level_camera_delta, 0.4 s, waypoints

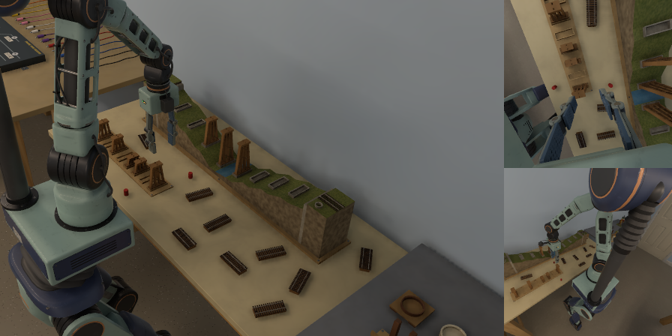R -208 956 1352, 1 100 1, 76 -1 65, 54. Base. Camera 1112, 4 61 79, 100 -6 0

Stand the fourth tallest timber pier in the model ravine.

R482534479499500501500 B500500500
